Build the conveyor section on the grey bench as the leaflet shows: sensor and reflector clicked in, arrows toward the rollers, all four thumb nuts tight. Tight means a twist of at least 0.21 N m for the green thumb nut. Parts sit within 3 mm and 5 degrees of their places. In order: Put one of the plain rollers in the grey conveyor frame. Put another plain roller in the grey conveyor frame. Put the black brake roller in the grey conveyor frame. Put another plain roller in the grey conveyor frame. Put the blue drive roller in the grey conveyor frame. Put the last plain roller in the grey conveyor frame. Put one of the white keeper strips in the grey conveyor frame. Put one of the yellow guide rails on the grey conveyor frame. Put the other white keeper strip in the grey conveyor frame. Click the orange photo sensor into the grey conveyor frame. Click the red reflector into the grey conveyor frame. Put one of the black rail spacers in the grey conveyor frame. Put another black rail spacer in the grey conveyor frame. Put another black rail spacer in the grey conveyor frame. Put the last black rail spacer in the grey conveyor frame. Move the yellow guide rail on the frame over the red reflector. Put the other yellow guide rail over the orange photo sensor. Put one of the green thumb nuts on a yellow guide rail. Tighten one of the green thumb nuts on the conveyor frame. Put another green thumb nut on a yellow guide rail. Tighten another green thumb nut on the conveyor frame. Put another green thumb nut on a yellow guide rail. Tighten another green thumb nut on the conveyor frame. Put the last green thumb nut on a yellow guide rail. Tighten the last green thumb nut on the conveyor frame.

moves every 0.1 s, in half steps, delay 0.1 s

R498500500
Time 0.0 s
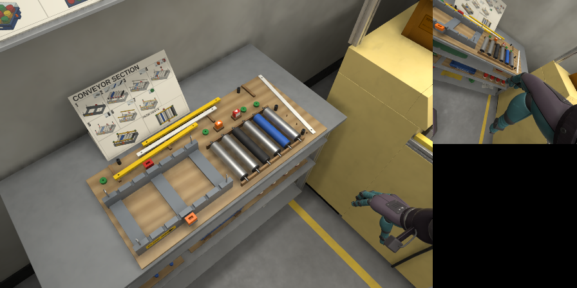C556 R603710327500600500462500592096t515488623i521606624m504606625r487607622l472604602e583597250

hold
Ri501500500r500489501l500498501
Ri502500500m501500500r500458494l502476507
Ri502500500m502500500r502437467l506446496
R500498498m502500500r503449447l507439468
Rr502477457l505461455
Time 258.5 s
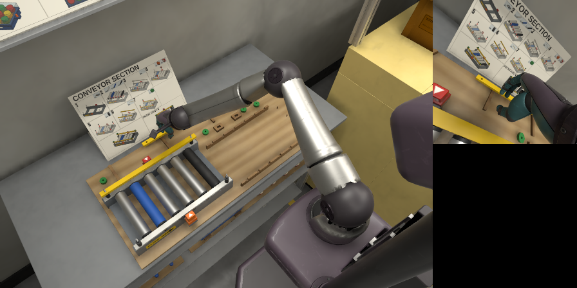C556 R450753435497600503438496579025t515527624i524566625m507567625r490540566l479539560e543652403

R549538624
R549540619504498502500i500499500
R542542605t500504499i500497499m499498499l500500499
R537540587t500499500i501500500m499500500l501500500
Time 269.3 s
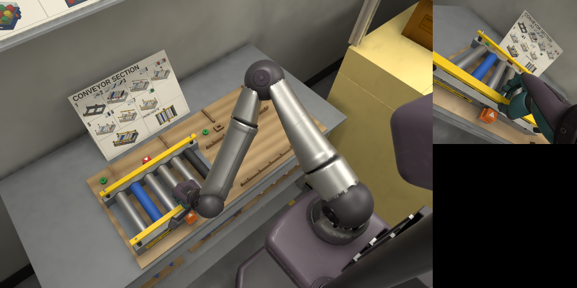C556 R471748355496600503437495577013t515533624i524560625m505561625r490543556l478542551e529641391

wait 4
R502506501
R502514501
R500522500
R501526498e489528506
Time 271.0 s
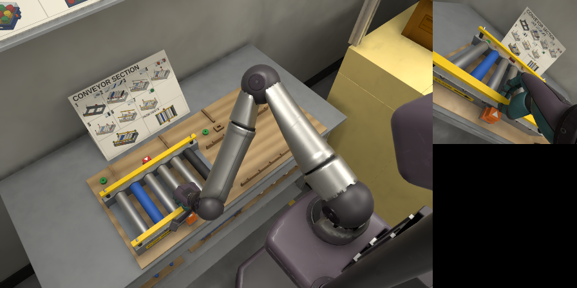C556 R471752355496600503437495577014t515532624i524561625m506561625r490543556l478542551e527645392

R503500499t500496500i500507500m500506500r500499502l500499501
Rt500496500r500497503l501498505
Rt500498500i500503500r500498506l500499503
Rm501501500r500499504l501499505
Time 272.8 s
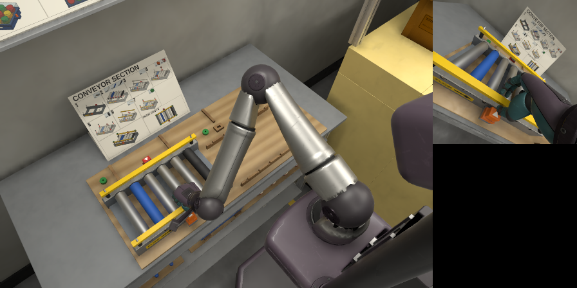C556 R471752355496600503437495577026t515526624i524568625m507567625r490540566l478539559e527645392

R509448515500498500500t501500500
R519452535500494500500m500501500
R533466568500488500500t500501500e589454527
R548480597500482500500t499500500i499501500e615458537
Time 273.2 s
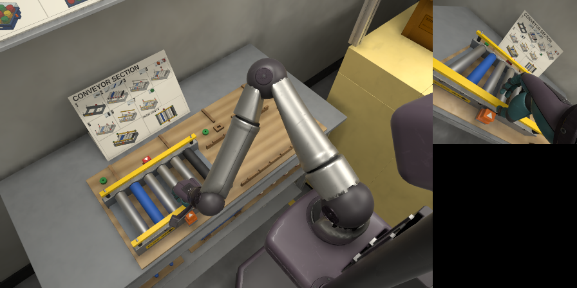C556 R472746357496600503436496577027t515525625i524568625m507568625r490540566l478539559e532639392

R558492619500480500500e630464538
R564502630500482500500t500499500e635470536
R566510634500484500500e631480527
R567516636500486500500e624488522
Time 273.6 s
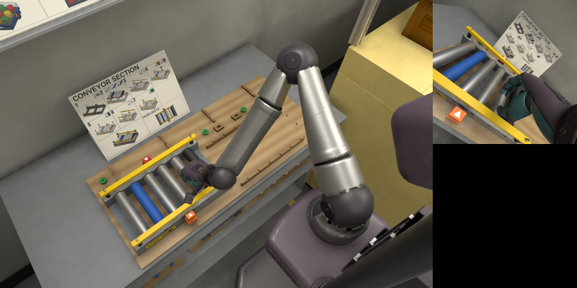C556 R479744374496600502429496570028t515525625i523568625m507568625r490540566l478539559e551633398

R567520636500488500500e614494515
R567522636500488500500i500501500m500501500e605498511
R566522634500488500500e593504508
R565524636500490500500e583508507
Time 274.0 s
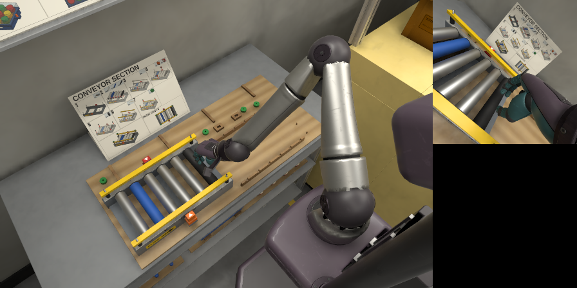C556 R489747396497600502424496565029t515525625i523569625m507568625r490540566l478539559e569631401

R565526636500490500500
R565526636500490500500t500499500
R566526634500490500500
R566526634502492501500m500501500
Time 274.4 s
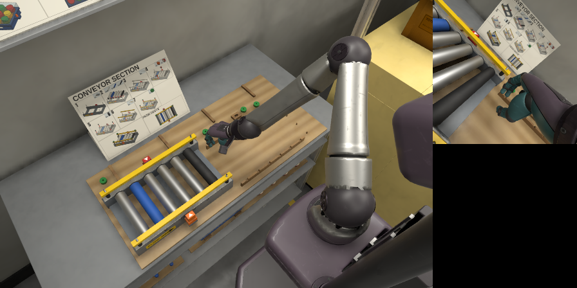C556 R499751418497600501420496560030t515525625i523569625m507569625r490540566l478539559e581632401

R566528634502492501500
R564528635500490500500t500499500i500501500
R564528635500490500500
R565530633500488500500
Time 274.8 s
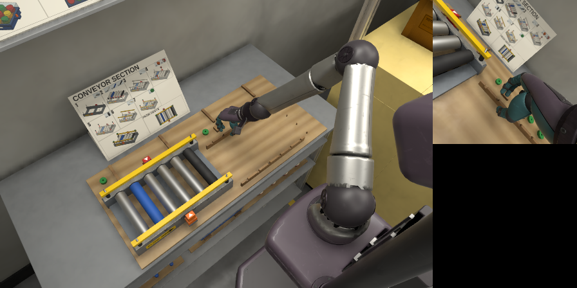C556 R509756439496600501417496556031t515524624i523570625m507570625r490540566l478539559e587637403

R565530633500488500500
R565532633503486499500t500499500i500501500m500501500e498564523
R562534629503484499500
R557534621503482499500
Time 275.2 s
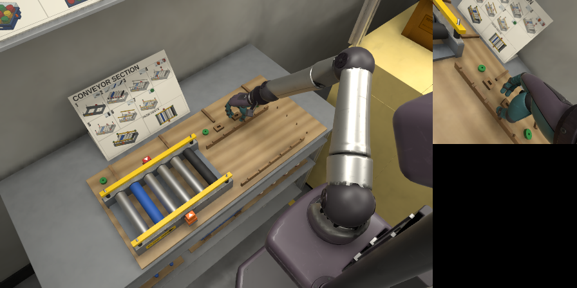C556 R519761461496600501413497550032t515523624i523571625m507570625r490540566l478539559e588645406

R549532599500484500500
R538530575500488500500
R524528544
R512526521503496499500
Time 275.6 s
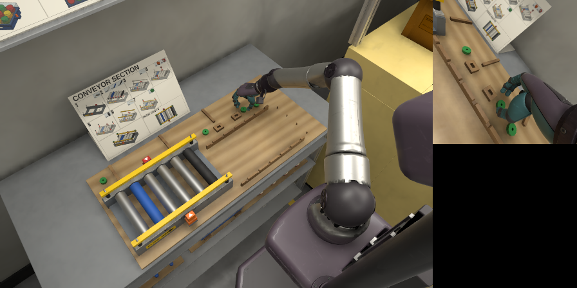C556 R527767479497600500409497542034t515523624i523571625m507571625r490540566l478539559e586658410

R504518506
hold
hold
R501498498500500500500
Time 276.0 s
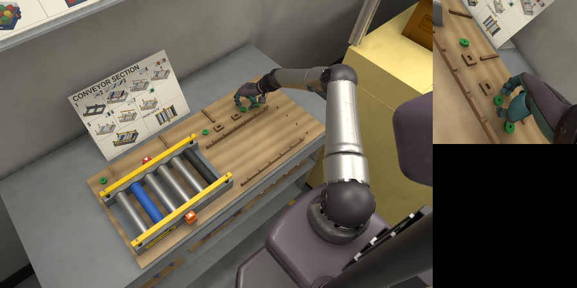C556 R529770481497600501408497540034t515523624i523571625m507571625r490540566l478539559e585663411

hold
hold
hold
R499498497
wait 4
R497498497
hold
hold
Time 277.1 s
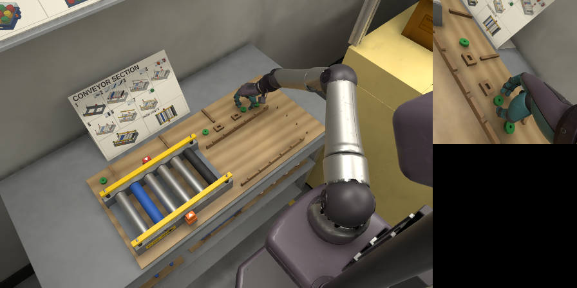C556 R529770481497600501408497540034t515523624i523571625m507571625r490540566l478539559e585663411

hold
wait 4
R501508498
R501518498
R499526497
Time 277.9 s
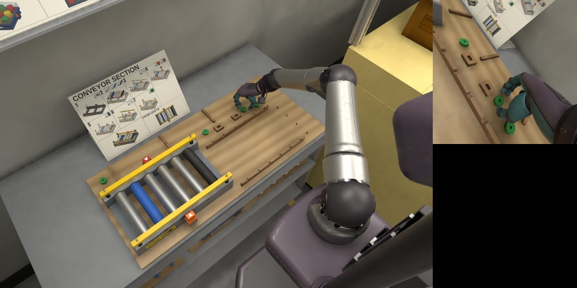C556 R528771481497600501408497540034t515523624i523571625m507571625r490540566l478539559e585663411

R499526497
R500520496
hold
hold
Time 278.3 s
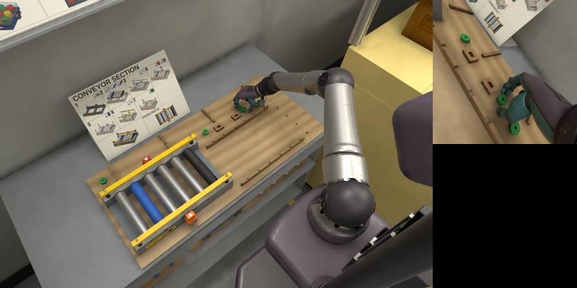C556 R528775481497600501408497540034t515523624i523571625m507571625r490540566l478539559e585667411

Rt500506500i500495500m500495500
hold
Ri500495500m500495500
Rt500505500i500495500m500495500
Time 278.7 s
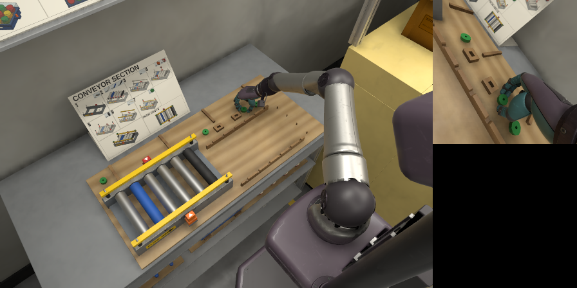C556 R528775481497600501408497540025t515527624i523567626m507567625r490540566l478539559e585667412

Rt501503499i500498499m500499499
Rt501508498i500497499m499498499r500500498l501500498
Rt501513496i499495498m499496498r500500497
Rt501512497l501500497
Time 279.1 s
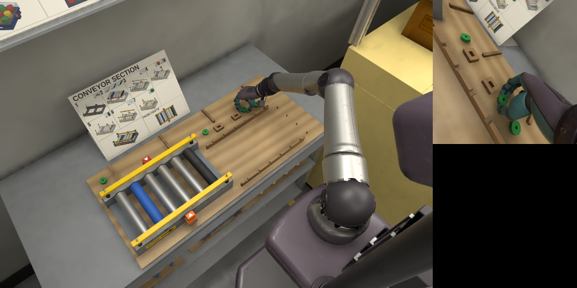C556 R528775481497600501408497540021t515529624i524566625m506565625r490540565l479539558e585667412

Ri499493498m500495498r500500497
Ri499492498r500500497l501500497
Rt501511497r500500497
Rt502512497m500495499r500500497l500500498
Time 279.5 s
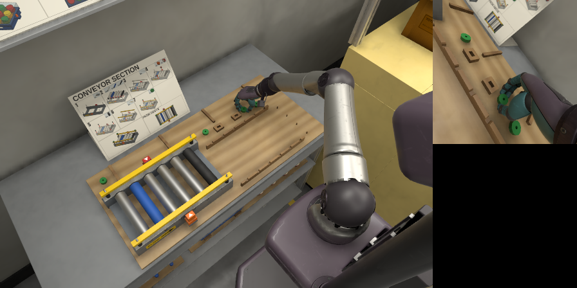C556 R528775481497600501408497540020t515530624i524566625m506565624r490540561l479539555e585667412

Rr500501497l500500498
Rl500501498
Rm500495498r500501498l500501498
R501494498
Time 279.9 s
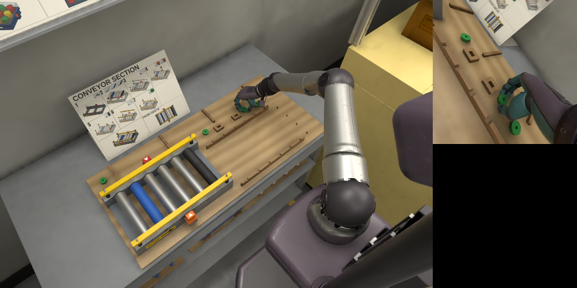C556 R528775481497600501408497540020t515530624i524565625m506564625r490540558l479540553e585667412

R501478498500498500500
R499456497500494500500t501513496r499501499l500501499
R493426490500484500500
R485402484500470500500
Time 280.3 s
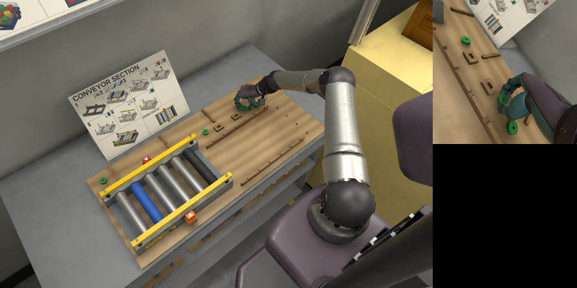C556 R528771481497600501408497538020t515530624i524565625m506564625r490541557l478541551e585665411

R470392469500460500500r500502499
R458392457500456500500
R444400444500452500500
R435410435499452502500
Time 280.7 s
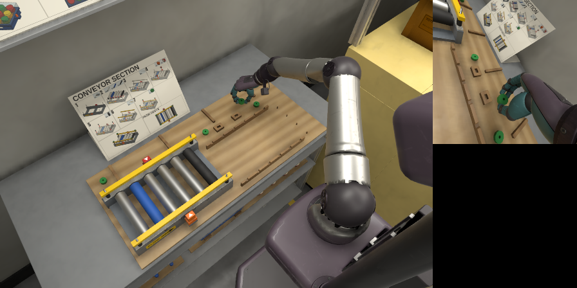C556 R524755477497600501402497519020t515530624i524565625m506564625r490543556l478541551e584655410

R425420424500450500500
R416426415498450499500
R408434407498452499500
R402440402500454500500
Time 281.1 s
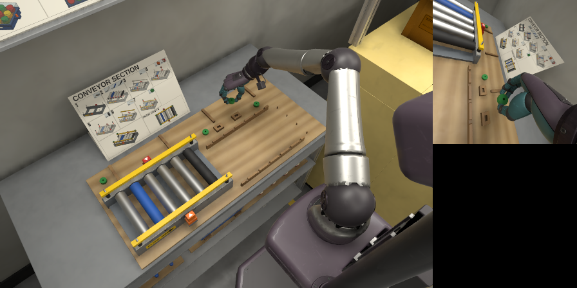C556 R512742465497600500400497491020t515530624i524565625m506564625r490543556l478541551e580646407

R399446399499456502500
R397452398499458502500
R398458396498456499500
R401466400500454500500e429484487
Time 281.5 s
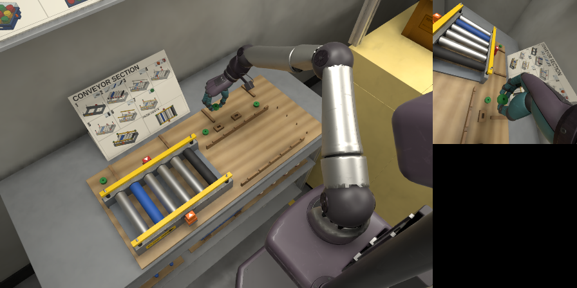C556 R495734449496600499405496468020t515530624i524565625m506564625r490543556l478541551e573640405

R408478407500452500500
R416490415500452500500
R428506427500452500500
R439522437499454502500
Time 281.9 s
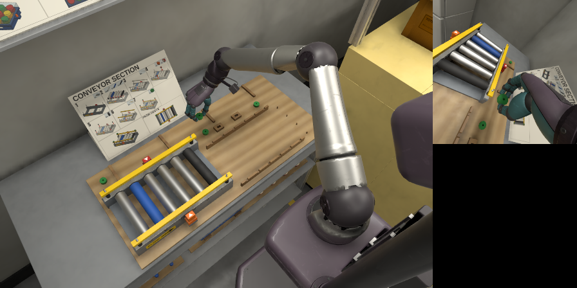C556 R481731435497600498417497444020t515530624i524565625m506564625r490543556l478541551e562638403

R455538453499460502500
R470546469499466502500
R486542483500478500500
R495532491
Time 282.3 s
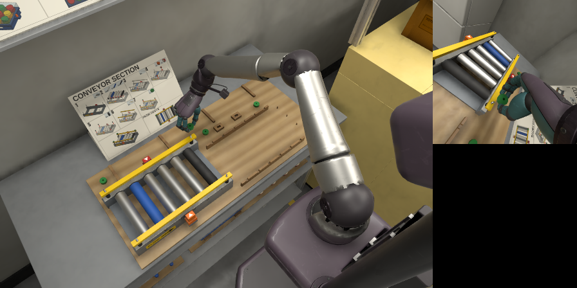C556 R473737428497600497431496427020t515530624i524565625m506564625r490543556l478541551e553644404

R500518496
R503508499500498500500
R503502499
hold
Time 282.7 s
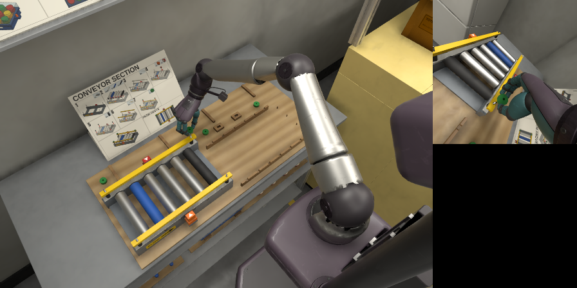C556 R473740427498600497434496425020t515530624i524565625m506564625r490543556l478541551e551648405

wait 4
R504500500
hold
hold
hold
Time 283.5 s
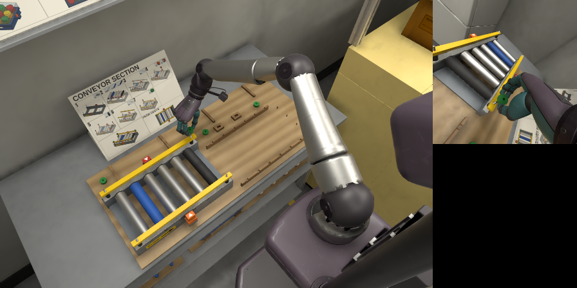C556 R473740427498600497434496425020t515530624i524565625m506564625r490543556l478541551e551648405

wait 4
R501508498
R501520498
R502526496
R502524496
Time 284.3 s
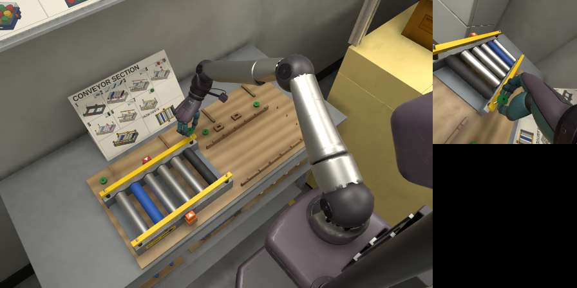C556 R473742427498600497434496425020t515530624i524565625m506564625r490543556l478541551e551649405

R501518498
R503514499
R503510499
hold
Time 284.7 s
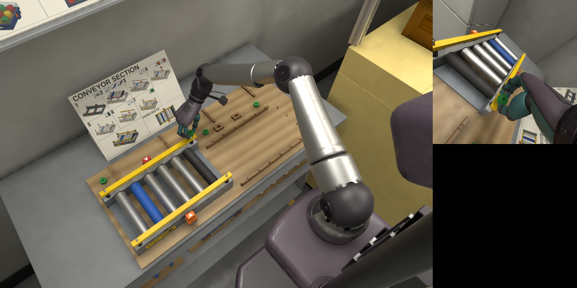C556 R473746427498600497434496425020t515530624i524565625m506564625r490543556l478541551e551651405

hold
hold
hold
R501502498t502519493i498488496m500492497
R501506498t503525490i498485495m500489495
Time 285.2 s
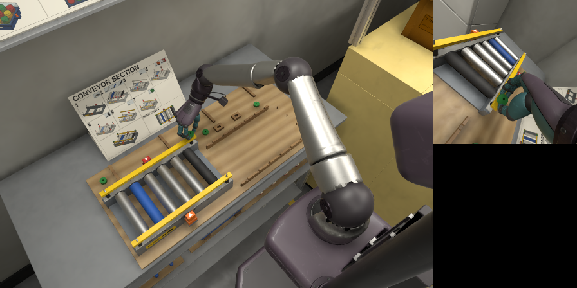C556 R473746427498600497434496425020t515530624i524565625m506564625r490543556l478541551e550652405

R501508498t503525490
R501508498t502519494i498488497m500491497
Rt501506498i499496499m500497499
Rt500499500i500501500m500501500
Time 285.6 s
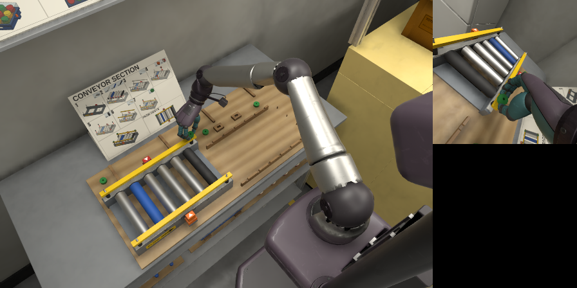C556 R473748427498600497434496425019t514531624i523565625m507564625r490543556l478541551e550653406

Rt500497500i500503500m500503500
R503498499t500496500i500505500m500505500
hold
Rt500497500i500501500r500499501l500499501
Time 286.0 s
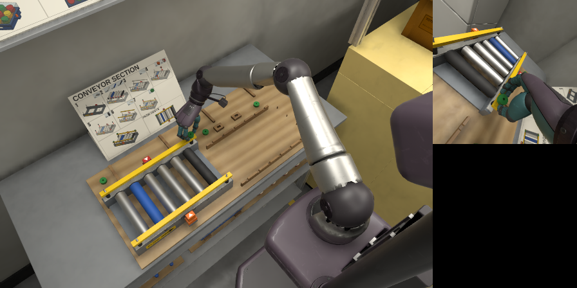C556 R473748427498600497434496425027t514527624i523569625m507568625r490543556l478541551e550653406

Rt501497500i500501500r500499502l501498503
R502498495501500498500m500501500r500498506l501498505
R504496473503500497500r500499504
R501496450506500496500r500499507
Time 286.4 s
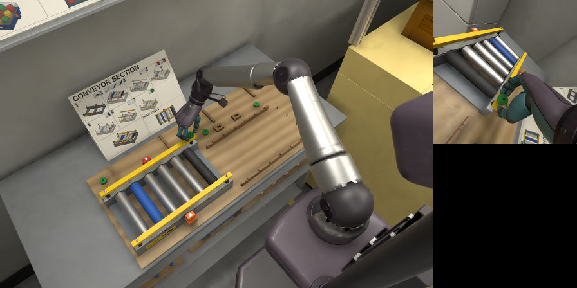C556 R473748427498600497434497425032t515524624i523571625m507570625r490541560l479539555e550653406

R492496441506500496500t500499501l500500502
R477496443r500499503
R461498465t500503500r500500501l500500502
R449498486t500506499
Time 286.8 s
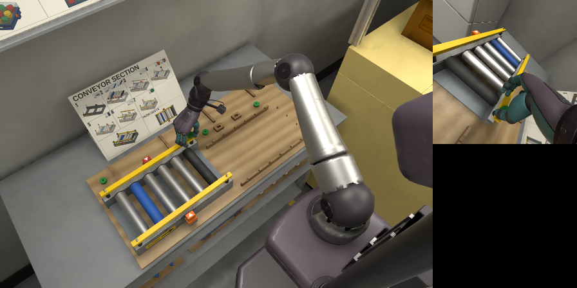C556 R472747419500600500434500425039t516517625i523571625m507570625r490540565l478539557e550647404

R453498516t497508499l500500502
R465498537
R493500549t492501500
R519502550t493497500
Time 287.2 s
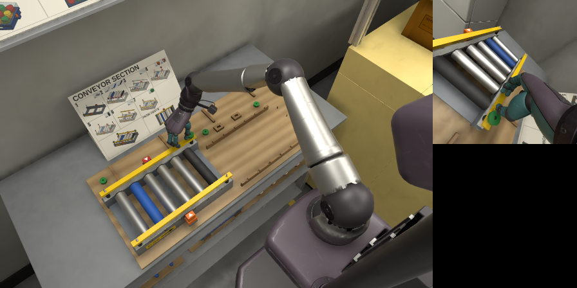C556 R464747421500600500434500425027t517529624i523571625m507570625r490540565l478539559e544650403

R542502533t495495500
R554500512t498494501
R551500484t501492501
R539500463t506492502
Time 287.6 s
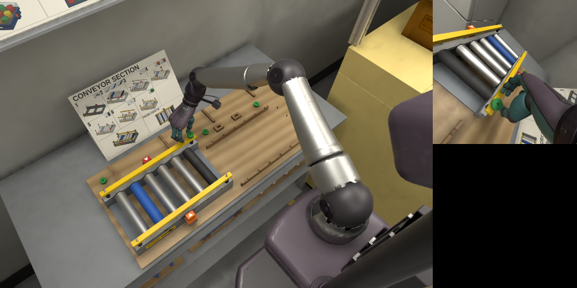C556 R469747426500600500434500425030t506526623i523571625m507570625r490540565l478539559e546652404

R513500449t509496501
R487498448t510502501
R464500464t508506500
R449500486t505509499
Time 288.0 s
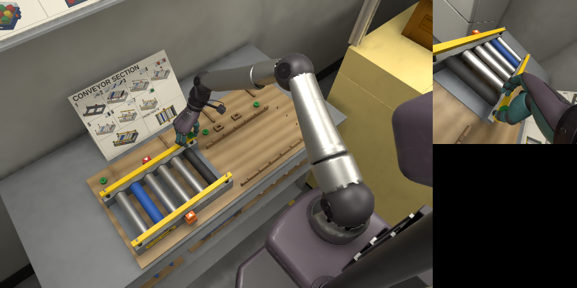C556 R472748419500600500434500425042t516514625i523571625m507570625r490540565l478539559e550647404

R454500514t501510499
R465498537t496509499
R491500549t493504500
R517500550t491499500
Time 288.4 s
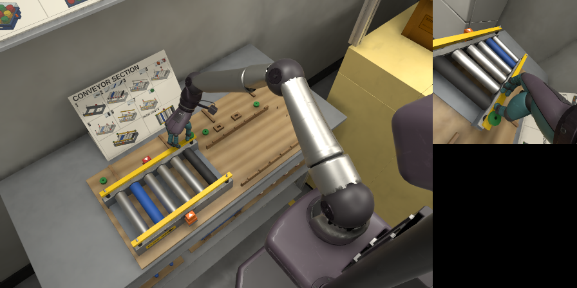C556 R464747421500600500434500425026t522529623i523571625m507570625r490540565l478539559e545650403

R541502534t492494501
R555502514t494490501
R554502487t499486502
R543502465t504484503
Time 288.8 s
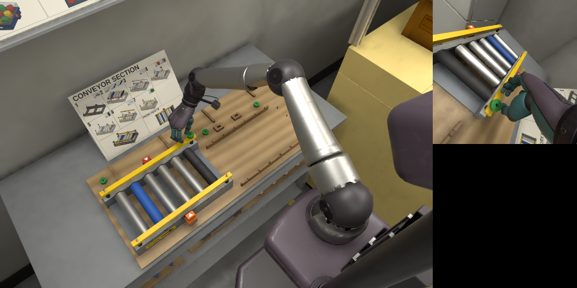C556 R468748425500600500434500425024t506532621i523571625m507570625r490540565l478539559e546652404

R519500449t510488503
R491498448t513498502
R464500464t510503501
R451500487t506507500
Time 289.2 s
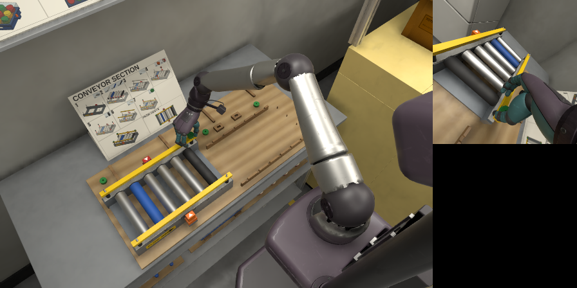C556 R472748419500600500434500425042t516513625i523571625m507570625r490540565l478539559e550647404

R453500516t501509499
R467500538t496509499
R490500550t493507499
R515500553t491500500
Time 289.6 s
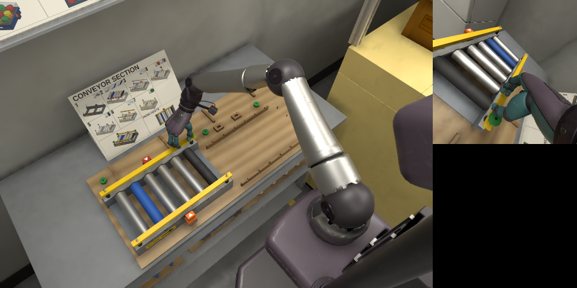C556 R465748420500600500434500425028t526527624i523571625m507570625r490540565l478539559e545651403

R541500536t489495501
R557500520t489489502
R551500508t493484503
Rt500480504
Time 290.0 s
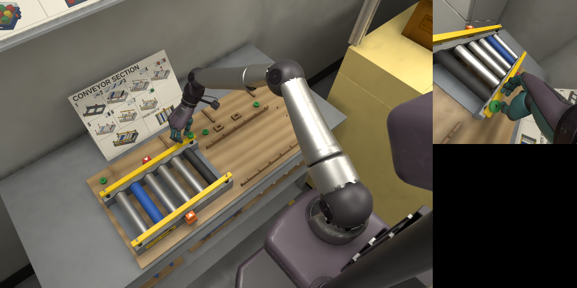C556 R468747425500600500434500425019t508536621i523571625m507570625r490540565l478539559e546652404

Rt506480504
Rt509489502
Rt506500500
R503500499t504506499
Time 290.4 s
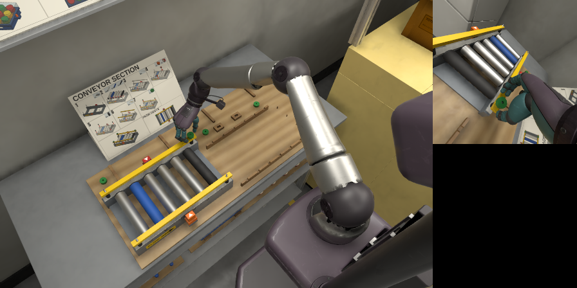C556 R472748426500600500434500425041t512515625i523571625m507570625r490540565l478539559e549651405

Rt502507499r500500501
Rt500505500
Rt500503500
Rt500503500
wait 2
R507498479t500503500
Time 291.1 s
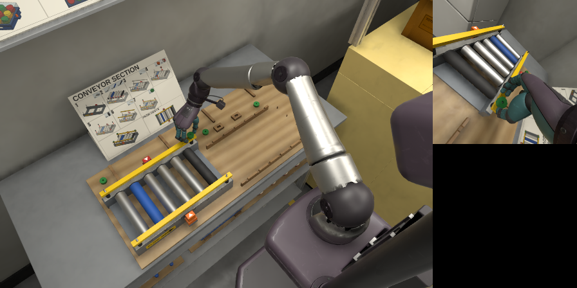C556 R472748426500600500434500425034t515521624i523571625m507570625r490540566l478539559e549651405

R510498463
R501498450t501504500
R481498450
R461500465t502507499
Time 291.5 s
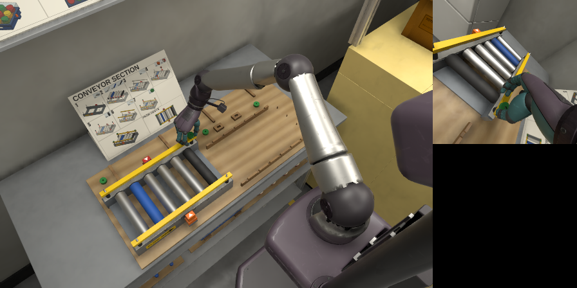C556 R473748421500600500434500425037t515519625i523571625m507570625r490540566l478539559e550648404

R449500486t501508499
R451498515t498508498
R465498537
R493500549t494500499
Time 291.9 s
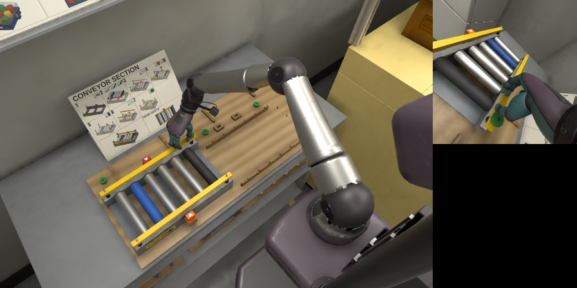C556 R465748419500600500434500425028t518528624i523571625m507570625r490540566l478539559e546650403

R519500546t496497500
R541500530t497495501
R553500509t500492502
R552500482t502490503
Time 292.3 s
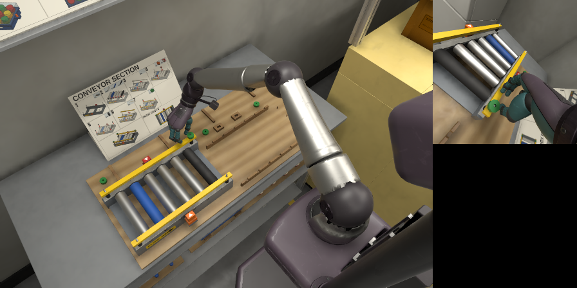C556 R467748426500600500434500425026t511530622i523571625m507570625r490540566l478539559e545653404

R541500459t505491502
R516498441t508496501
R487498437t508502500
R456498456t505504500
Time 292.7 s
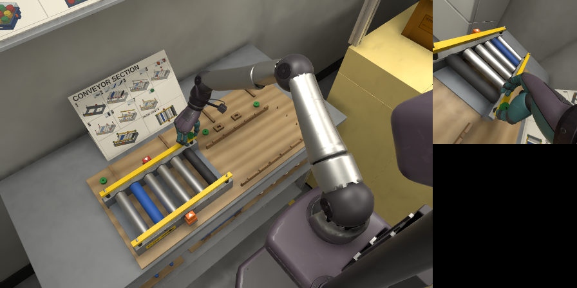C556 R473748421500600500434500425039t515517625i523571625m507570625r490540566l478539559e550648404

R439500483t502504500
R447500520t499503500
R466500546
R499500555t497501499
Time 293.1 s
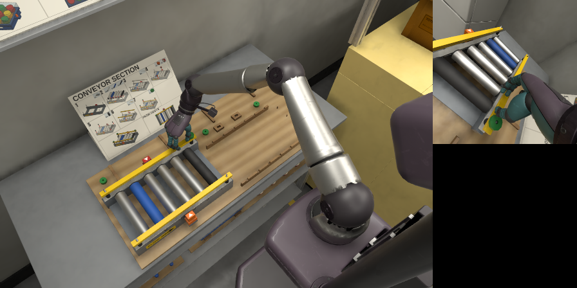C556 R464748418500600500434500425033t518523625i523571625m507570625r490540566l478539559e545650403

R529500551
R549498531t498498500
R559498510t500494501
R554500483t502493501
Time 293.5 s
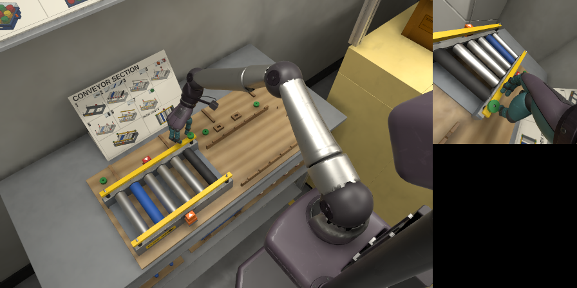C556 R467748426500600500434500425029t512527623i523571625m507570625r490540566l478539559e545654404

R541500459t504495501
R515498443t507499501
R489498438t507502501
R459498455t504504500
